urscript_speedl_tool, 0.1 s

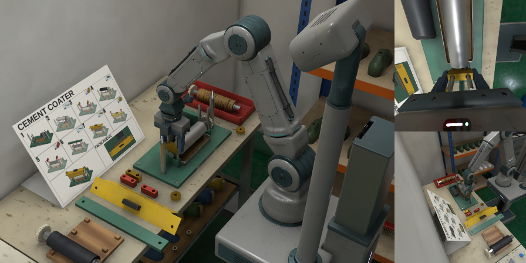R -76 1111 1324, 0 100 0, 84 0 -55, 56. Base. Camera 1208, 0 62 78, 100 -1 0

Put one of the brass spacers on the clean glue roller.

speedl(in_tool([0.000, 0.000, 0.000, 0.00, 0.00, 0.00]), a=5)
rq_move(140)
set_base([0.000, 0.000, 0.00])
